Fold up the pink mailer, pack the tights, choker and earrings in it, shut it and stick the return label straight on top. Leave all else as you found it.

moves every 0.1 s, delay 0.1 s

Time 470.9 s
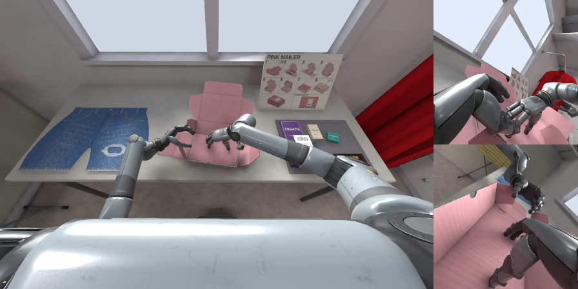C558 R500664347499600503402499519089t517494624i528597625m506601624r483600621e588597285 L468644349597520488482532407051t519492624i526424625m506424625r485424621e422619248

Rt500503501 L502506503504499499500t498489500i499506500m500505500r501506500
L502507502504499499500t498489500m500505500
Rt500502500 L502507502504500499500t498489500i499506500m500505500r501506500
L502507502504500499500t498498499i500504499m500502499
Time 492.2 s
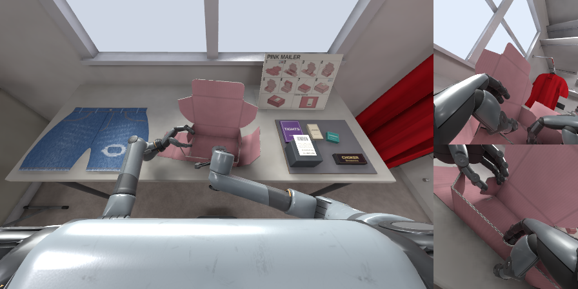C558 R497662325499600494498506600052t517512623i527580625m506581625r484581621e579615262 L468643348597518488480544412044t517487624i526426624m506426624r485425621e424620251

Lt501475494i499512498m500507499r500501500
R501514498m500503501 Lt499491497i500504499m500503499
Lt499502500i500499500
Lt498510503i501495501m500497501
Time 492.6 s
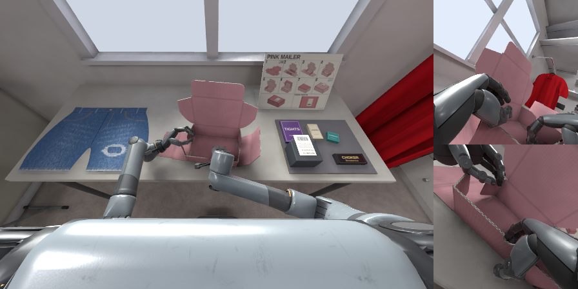C558 R497662325499600494498506600053t517512623i527581625m506582625r484581621e579615262 L468644347598518488481545413008t519459619i525437623m506431623r485424621e424620250

Lt498512503i501494501m500497501
Lt498512503i501495501m500497501
Lt498511502i500496501
Rm500502501 Li500497501m500498501
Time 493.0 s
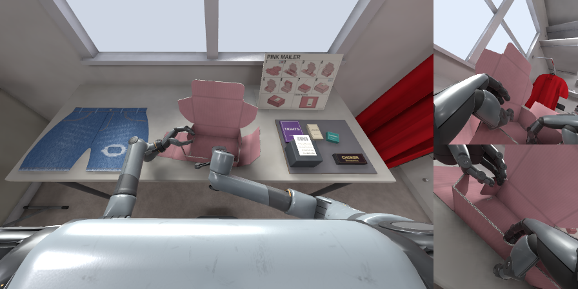C558 R497662325499600494498506600053t517512623i527581625m506582625r484581621e579615262 L468644348598518488481545413022t519468622i526431624m506428624r485424621e424620251

Lt498507501
Ri500503500 Lt498506500i500498500m500499500
Lt498506500
R501513499493500499500 L502506500498498498500
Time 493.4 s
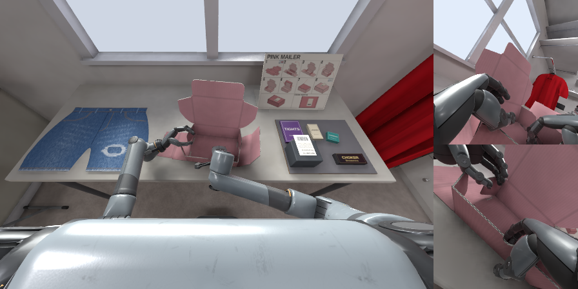C558 R497662325499600494498506600053t517512623i527581625m506582624r484581621e579615261 L468644348598518488481545413031t519474623i526427624m506427625r485424621e424620251

R501512499490500500500 L502506500497495498500t498502500i500501500m500501500r500502500
R501511500488500500500m500502502 L503505500496493498500t498499500i500501500r500505500
R501511500487500500500 L503505500495493498500t499490498i500506499m500503499
R502511500487500500500 L503505500494493498500t500480494i499511497m500506498r500505500
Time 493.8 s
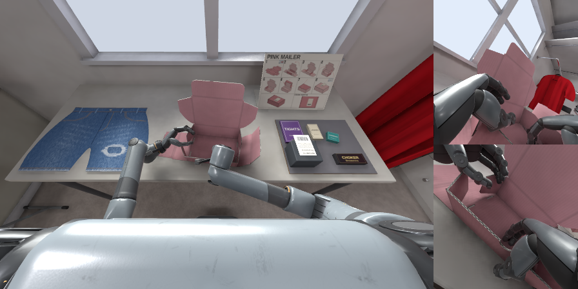C558 R497662326499599485498515599052t517512623i527580624m506581624r484581621e578615263 L468643348598517493487541410030t518474623i526428624m506427624r485426621e425620247

R502511500488500501500 L502503500493494498500t501478493i499514497m500508498r500502500
R502511500488500501500i500504501 L501502500492497498500t499512502i500496501m500499501
R501511500487500500500 L500502500491499499500i501491503
R501512500487500500500t499501501i500505501m500503502 L499502500491500499500t499521505i501489503m500494502r500499499
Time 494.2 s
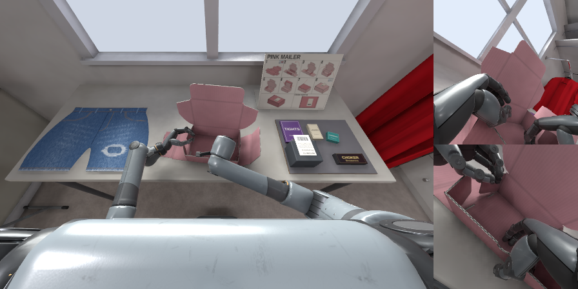C558 R497661326497596474498526596052t517512623i527580625m506581624r484581621e576614265 L469643347599516498492533406015t518465621i525435623m506432624r485428621e426621242

R501512499488500501500m500504502 L499502500491501499500t499508502i500497501m500499501r500500499
R501512498491500501500i501507501 L499502500491501500500t500504501i500497500m500498500r500498499
Ri501508500m500505502 L499502500492501500500t500502500
R501513496t500501500m500506502 Lm500498500
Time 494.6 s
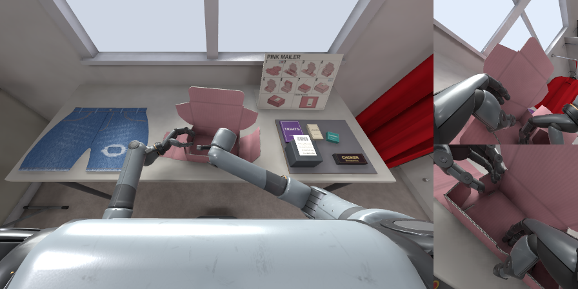C558 R497660327496594465498535594051t516512624i526578625m506579625r484581621e574614268 L469642346599515495492522403034t517479624i526428625m506428625r485426620e423620240

Ri501509500
Rm500506502 Lr500500501
Ri501509500m500507502
Ri501510500 Li500501500r500501501
Rt500501499 L500504501500501500500r500502500
Rm500507502 L499505501502501499500t500499500m500501500r500503500
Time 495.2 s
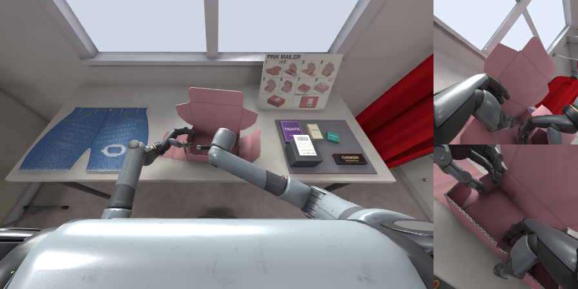C558 R497660327496594465498535594051t517512624i527579624m506580624r484581621e574614268 L469642346599515494491521403036t517480624i526427625m506427625r485425621e422620240

Ri501510500 L499505501505501499500
R501513497495500500500i501511501m500508503 L499506501506502499500i500501500m500502500
Rm500508502 L499506501506502500500t500497500i500503500
L499506501507502500500t500499500i500501500r500502500
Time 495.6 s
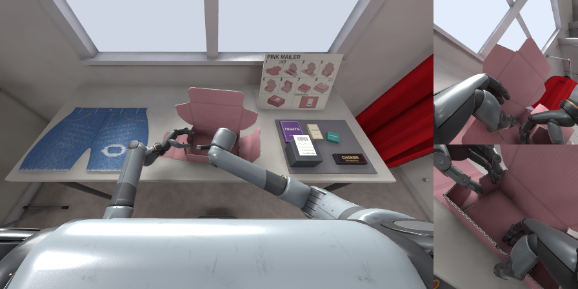C558 R497660327496594465498535594051t517513623i527579625m506580624r484581621e574614268 L468643346599515493489530405034t517479624i526428625m506428625r485427621e424620242

Ri501512500 L499506501506502499500
Ri501512500m500508502 L499505501505502499500r500502499
Lr500502499
Rt500500501i501513500m500509502 L500505502500500500500r500502499
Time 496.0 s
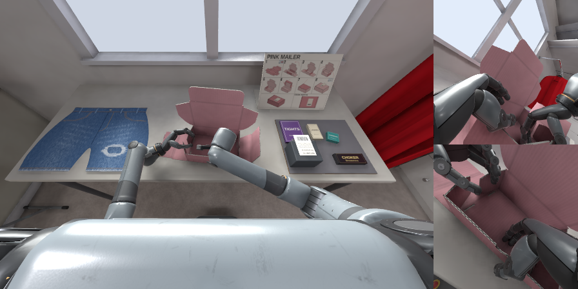C558 R497660327496594465498535594051t517513623i527580625m506581624r484581621e574614268 L468644345598515492486539409032t518477624i526429625m506429625r485428621e425621245

Lt498501500r500502500
hold
Rt501500500i501513500 Lr500502500
L499506501t497502500
Ri501514500 L499508501
Rm500509502
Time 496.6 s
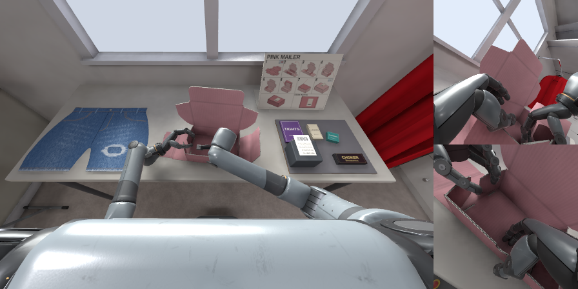C558 R497660327496593465498535594052t517512624i527580625m506581624r484581621e574614268 L468644346598516492486539409031t518476624i526429625m506429625r485428621e425621245

L500509501t496504500r500502500
Rt499500500i501514499
L500509501t495505500
Ri501514499 Lt495506500
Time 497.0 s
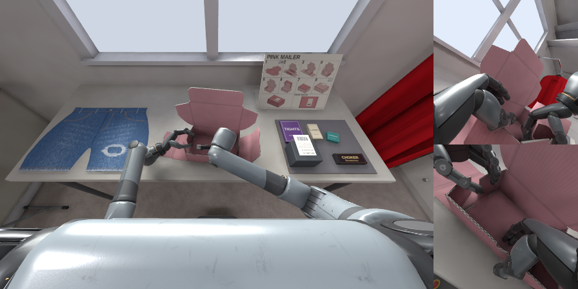C558 R497660327496593465498535594052t517512624i527580625m506581624r484581621e574614268 L468645346598516492486539409029t519475623i526429625m506429625r485429621e425621246

Lt494507500
Ri501514500
Lt494508500
R501513498 Lt494508500r500500501
R501507497 L499510501t493509500
R501499497i501514500 Lt493509500
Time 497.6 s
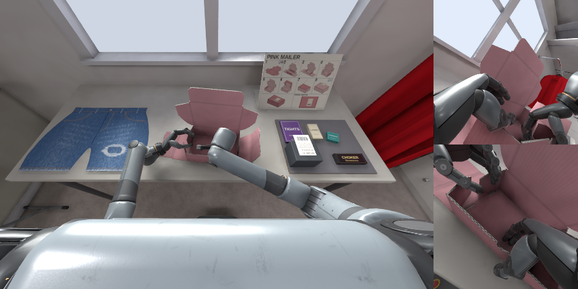C558 R497660327496593464498535593053t517512624i527582625m506583624r484581621e574614269 L468645346598516492486539409030t518475623i526429625m506429625r485429621e425621246

R501479498m500506502 Lt493509500r500500499
R502455500i500505499m500503501e502494511 Lt493509500
R509445501500496501500i499491500m500495499 L500509499
R519448502503491502500i500499500m500501498r500505500 Lt493509500
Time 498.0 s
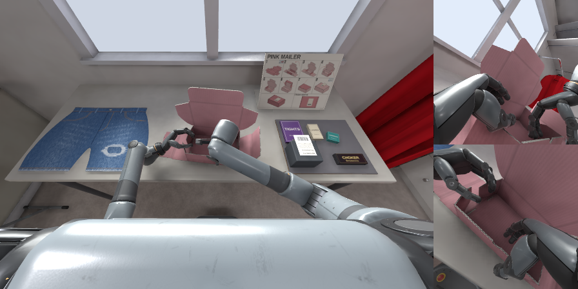C558 R498646325496593462497538593063t517512624i528594624m506589627r484581621e575613270 L468645346598516492486539409032t518477624i526429625m506429625r485430621e425621245

R533464504507484504500t501508499i500496501m500499498r500504500 Lr500499500
R546482506510478506500t500498500i500496500m500496499r500501500 L501509499t492508499
R553490507512475508500i500495500m500495500
R553492507512474508500t500494500i500496500m500497500r500499500
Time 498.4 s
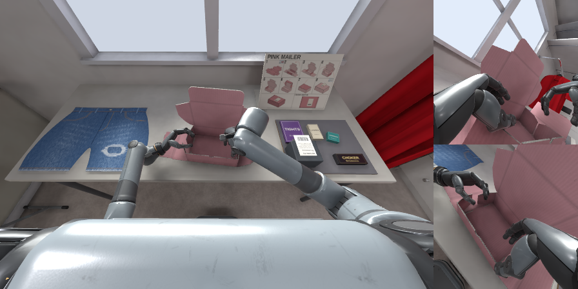C558 R515633327498596474470524592055t517514624i527587625m506585625r484584621e589608266 L468644346598516492486539409033t517478624i526429625m506429625r485429621e425620245

R552493508512475507500i500497500
R553493508513475507500t500498500i500499500m500501500r500501500 L500509499
R553493508513475507500
R553493508512474507500i500499500
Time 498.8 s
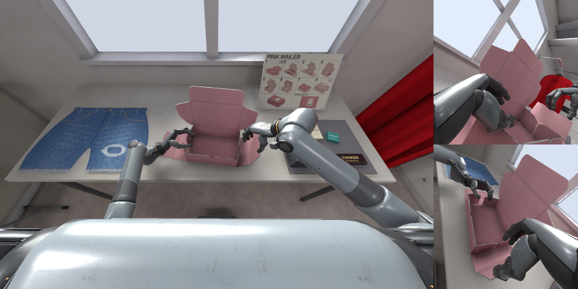C558 R538630330493599491435502576058t517510624i527584625m506584625r484584621e610595248 L468644346598517492486539409033t516478623i526429625m506429625r485429621e425620245

R550498508512476508500i500499500e515477479
R546504508512479508500t500502500m500498500r500498500e505493483 Lt494507500r500500501
R530514505509488507500t500503500i500499500m500499500r500497500e498504488 Lt494506500
R511523503505497505500t501510500i500495500m500497500r501494500
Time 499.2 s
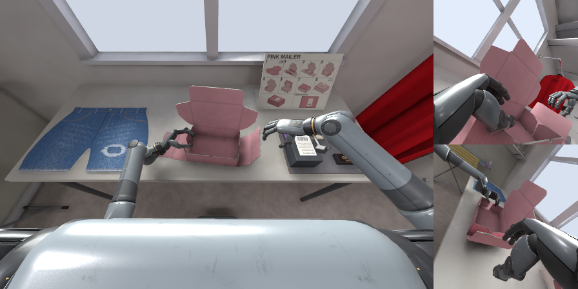C558 R559630334482598506415481549057t517510624i527583625m506584625r484583621e618584238 L468644346598517492486539409033t516479624i526429625m506429625r485428621e425620245

R501528501503501504500t500503500i500496500m500496500r500497500
R497529500502502504500t500502500i500498500m500498500r500495500
R495531501502503504500t500509498i500494499m500496499 Lr500501499
R493533501503502504500t500503500i500496500m500496500r500497500 Lt495505500
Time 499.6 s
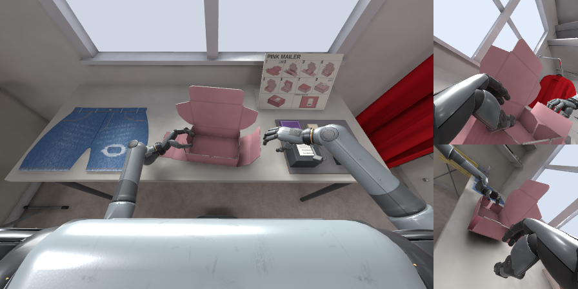C558 R560641334475596511417472549048t517515624i527579625m506580625r485578621e615590234 L468644346598517492486539409033t516478624i526429625m506429625r485428622e425621245

R490534501503501504500t500503500i500495500m500495500r500497500 Lr500501499
R489533502502501504500t500501500i500496500m500496500r500496500 Lr500501500
R490528503502500503500t500501500i500499500m500499500
R491523502502500502500t500509499i500496500m500498500
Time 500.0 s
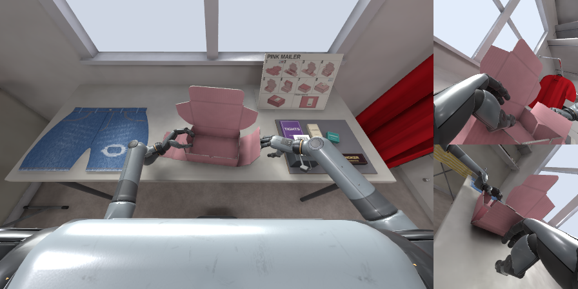C558 R555655334469594515420465549037t517520623i526573625m506575624r485574621e609598233 L468644346598517492486539409033t516478624i526429625m506429625r485428621e425621245

R494515501t500501500i500499500m500497500 Lt495505499
Rt500507499i500495499 Lr500501500
R500501501t500497501i500501500 Lt495505499
hold
hold
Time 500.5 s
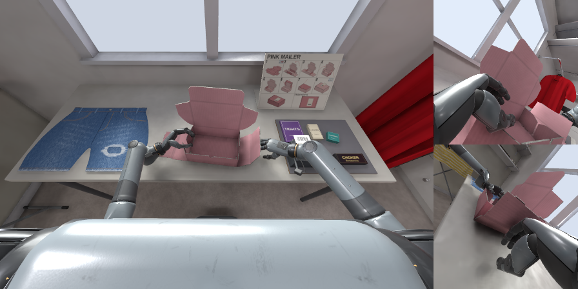C558 R553660334467593517421463549031t517524623i526571624m506572624r485573621e606601233 L468644346598516492486539409032t517477623i526429625m506429625r485429621e425621245

Lt495506500
R500501502
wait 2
R494499503500499501500t500501500i500499500m500499500r500498500
R487498505501498502500t500504499r500495500
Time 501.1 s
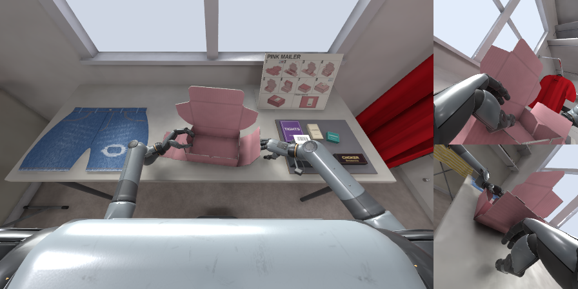C558 R553660335467593517421463549034t517522624i526572625m506572624r485573621e606601233 L468644346598516492486539409032t517477623i526429625m506429625r485429621e425621245

R483497506502498502500t501512497i500494499m500497499 Lt495506501
R482496505502498502500t500505500i500496500m500496500r500496500
R481495505502497502500i500496501m500496501r500496500
R480495506502497502500t499500502i500497501m500496501r500495500
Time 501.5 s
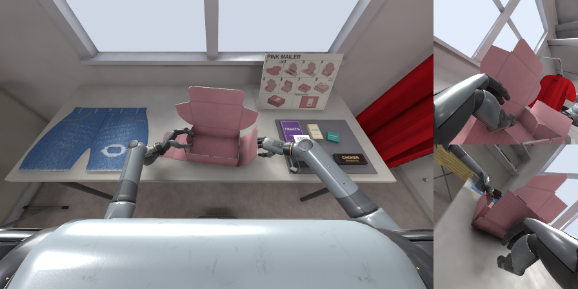C558 R547659336464592518421460545022t518530622i525568624m506569624r486568621e604603235 L468644346598517492486539409033t517478624i526429625m506429625r485429621e425621245

R481495506502496503500t499502500i500495500m500495500
R483494506502495504500t500503499m500498499r500495500 Lt495505499
R483492506503494505500t501511497i499492498m500496499
R483490505503494505500t502515496i499491498m500496499
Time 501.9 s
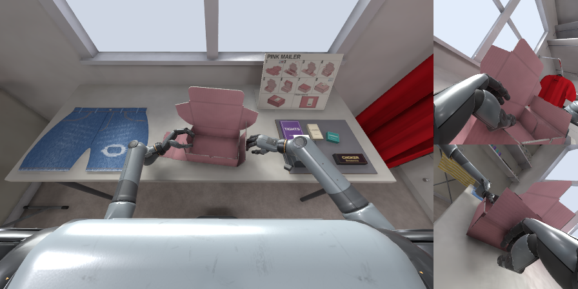C558 R538656338459589519420454539017t517530623i525563625m506563624r486562621e602605239 L468644346598516492486539409033t517478624i526429625m506429625r485429621e425621245

R487486505503494507500t502519493i499489496m500495498
R491484505503495509500t501514495m500496499
R496482504504497511500i500494498m500497499 Lr500500501
R499480504504497512500t499487504i500506502m500504502r500501500
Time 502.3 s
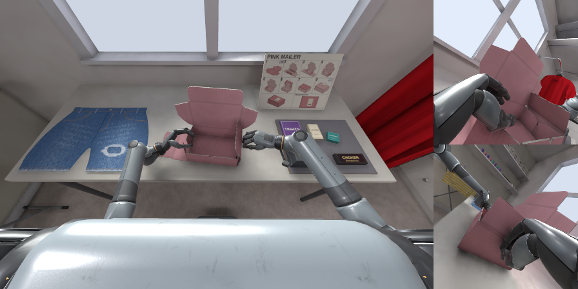C558 R533650340448583519422444530000t518545619i524555622m506557622r486560621e599607242 L468644346598516492486539409032t517477624i526429625m506429625r485429621e425621245

R498482503503497509500m500506503 Lr500499500
R494483503501497505500t500486504i501507502m500506503r500503500
R493488503500496502500i501507501m500504501r500503500
R494494503500497501500t500496501i501506501r500503500
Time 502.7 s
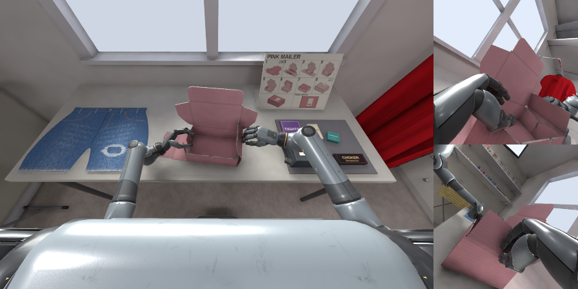C558 R531641341436574521430433523011t517533623i525560624m506562625r486561621e597609243 L468644346598517492486539409032t517477624i526429625m506429625r485429621e425621245

R494499502500498500500t500496500i501508500m500504499r500504500
R494500502500498500500t500498500i500505501m500502500r500502500
R495501502500498500500t500495500i501508500m500505500r500505500
R496502502t500497500m500502500r500503500 Lt494507500
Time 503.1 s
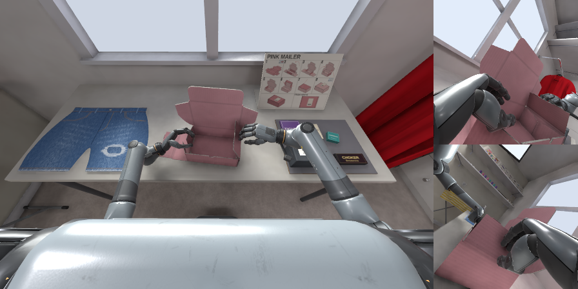C558 R528639341435574518429432520022t517528624i525567625m506566624r486566621e596609245 L468644346598516492486539409032t517477624i526429625m506429625r485429621e425621245

R495502503499498499500t500494500i501509500m500505500r499506500
R495502503499498498500t500497500i500505500m500502500r500502500
R494503503499498496500t500494500i501507500m500506500r499506500 Lt494507499
R493504503499498495500t500497500i500504500m500503500r500502500
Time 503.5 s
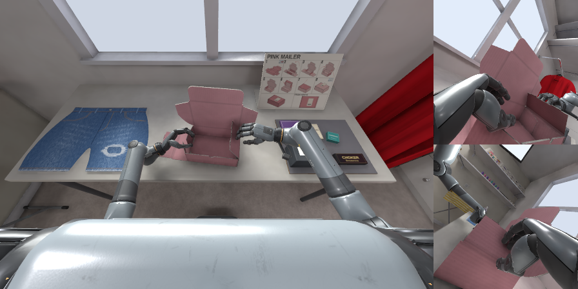C558 R527639342435575516428433519033t517523624i526575625m506570625r485571621e596609248 L468644346598516492486539409033t517478624i526429625m506429625r485428621e425621245

R493505503498498493500t500494500i501507500m500506500r499506500
R492505504498498490500t500497500i500504500m500503500r500502500e507491512
R491507504499498487500t500494500i501506500m500505500r500505500e509490513 Lt494507500r500501500
R491509504500500484500t500497500i500504500m500503500r500503500
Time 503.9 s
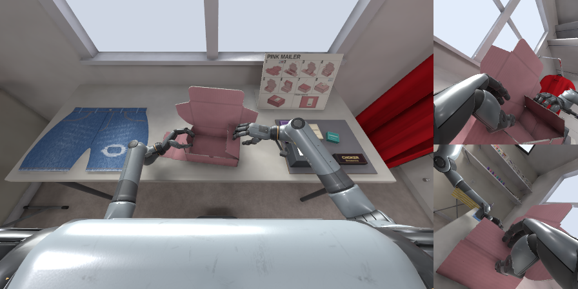C558 R524641342443582512420442517043t517518624i527580624m506576625r485576621e598607252 L468644346598517492486539409032t517477623i526429625m506429625r485428621e425621245

R492510503502502483500t500497500m500503500r500503500
R493511503503503482500t500499500i500496500m500502500r500500499
R495512504505503483500t500501500i499495500
R496512504508503484500t500503500i500497500m500498501r500497500
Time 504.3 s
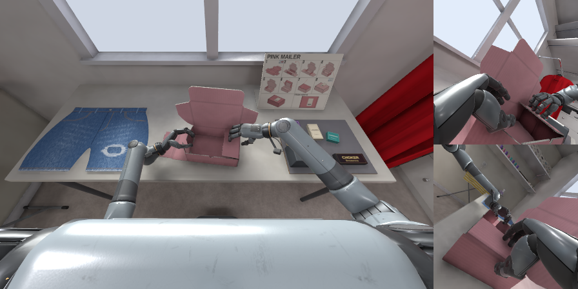C558 R522645343466593515409463518049t517515624i527583624m506578624r485579621e601603256 L468644346598517492486539409033t517478623i526429625m506429625r485429621e425621245

R497512503510503484500t500501500m500501500
R498512503511503485500t500506499i500497500m500499500r500496500
R499512503512502487500t500506499i500496500 Lt494506500r500499500
R501511503512501488500t500506499m500498500r500498500
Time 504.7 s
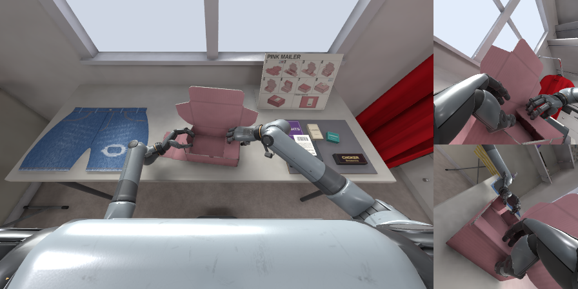C558 R521650345489595530403483518045t517517623i527580624m506578624r485576621e600604256 L468644346598517492486539409033t517478623i526429625m506429625r485429621e425621245

R502510503512501490500t500504500i500496500m500497500r500498500
R502510503511500492500t500503500i500496500r500498500
R502510502511499493500t500503500m500498500r500498500 Lr500501500
R502509502510499494500t500503500i500496500m500498500r500497500
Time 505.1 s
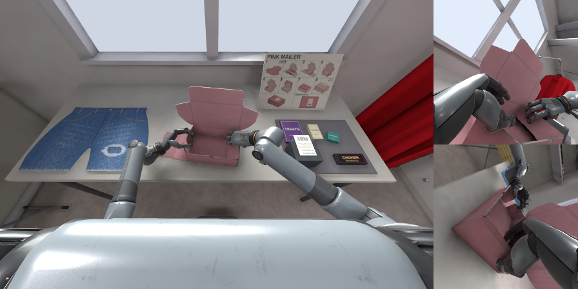C558 R522653346503589546402494517036t517523623i526576624m506575624r485573621e598607251 L468644346598516492486539409033t517478624i526429625m506429625r485428621e425621245

R503508503509500495500t500503500m500498500
R504507502508501496500t500503500i500497500m500498500r500498500
R503506502506501498500t500503500i500496500m500497500r500498500
R503505502505501499500r500498500 Lt494505500
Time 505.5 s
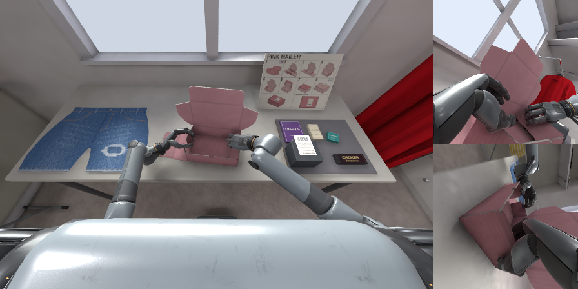C558 R523655347509581558401498517031t517526623i526574624m506573624r485570621e596609246 L468644346598516492486539409033t517478624i526429625m506429625r485429621e425621245

R503505502504502500500t500503500i500496500m500497500r500497500
R503504502503503500500t500504499i500495499
R503504503503503500500t501505499i499494499m500497500r500498500
R504505503502503500500t501505499i499493499r500498500
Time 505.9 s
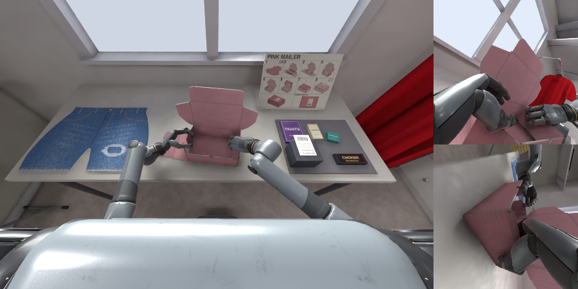C558 R524656347510577563402497519025t517530623i526573625m506570624r486567621e593611242 L468644346598516492486539409033t517478624i526429625m506429625r485428621e425621245

R504505503502502500500t501505499i499493499m500497499
R504504503502502500500t500505499i499492499m500497499
R504504503t501506498m500496499
Rt501506498i499492499r500498500
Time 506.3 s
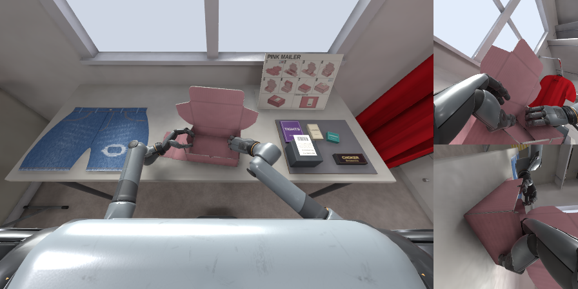C558 R524657347511574566403495522021t517533622i526571624m506569624r486566621e591613238 L468644346598516492486539409033t517478624i526429625m506429625r485428621e425621245

Rt501506498i499491498
Rt501507498m500496499 Lt494505499
Rt502509498i499489498m500494499r500497499 Lr500501499
Rt502510497m500494498
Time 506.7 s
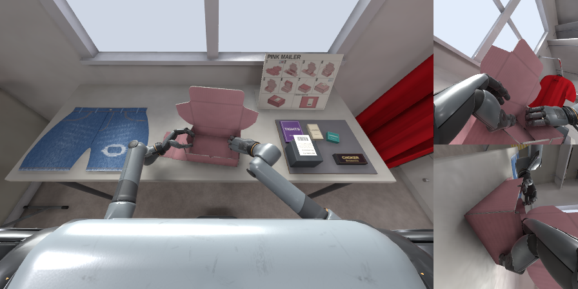C558 R524657347511574566403495522019t516534622i526570624m506569624r486565621e591613238 L468644346598516492486539409033t517478624i526429625m506429625r485428621e425621245

Rt502511497i499488498m500494498r500497499
Rt502512496m500494498 Lr500501500
Rt503513496i499488497
Rt503514495i499488497m500493498r500497499 Lr500501501
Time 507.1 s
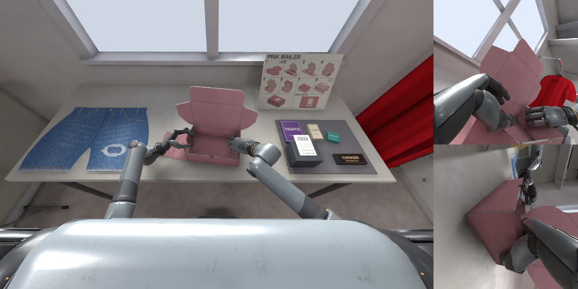C558 R524657347511574566403495522018t516534622i526569625m506568624r486565621e591613238 L468644346598516492486539409032t517477623i526429625m506429625r485429620e425621245

R500501502500500500500t503516495i499486497m500492498 Lt494506500
Rt503516494i499486496r500496499
Rt504518493i499485496m500492497
Rt504520493m500492497
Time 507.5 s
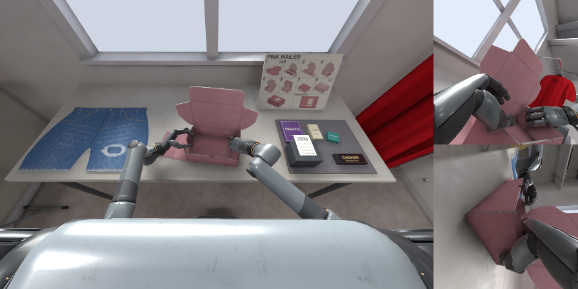C558 R524657347511574566402495522017t516534622i525568625m506567625r486564621e591613238 L468644346598516492486539409032t517478623i526429625m506429625r485429621e425621245

R500501501
hold
hold
hold
Rt503515495i499489497m500494498 L500500499
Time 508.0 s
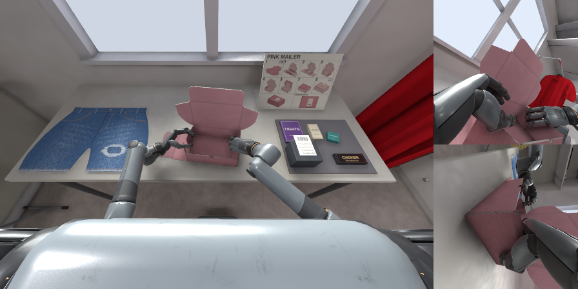C558 R524657346511574566403495522016t516535622i525568624m506567624r486564621e591613238 L468644346598516492486539409033t517478624i526429625m506429625r485429621e425621245

Rt501505498i500496499m500498499r500499500 L501490498
Rt500499500i500501500m500501500r500501500 L506479495500501499500
Rt500499500i500501500m500502500r500502500 L509471493502501502500t502501500i500498500m500498500r500497500
Rt500499500i500502500m500502500r500502500 L501476496505502511500t505498500
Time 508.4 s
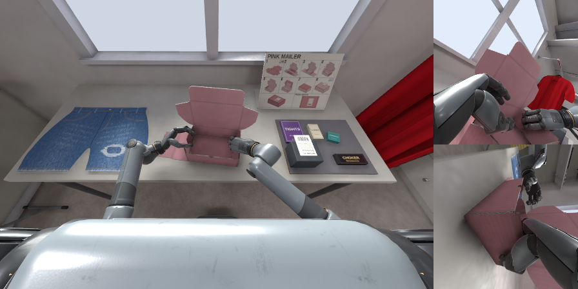C558 R524657346511574566403495522020t516532622i526570625m506568625r486564621e591613237 L470638343598517491485538409037t511482623i526429625m506429625r485430621e425621241

Rr500502500 L490485501508503519500t505499500i500497500m500496500r500495500
L482492505509504523500t503500500i500497500
L479496508509503524500t501501500i500497500m500497500r500497500
R501503501t501501500i500499500 L479497508509503524500t500503500i500497500m500497500r500497500
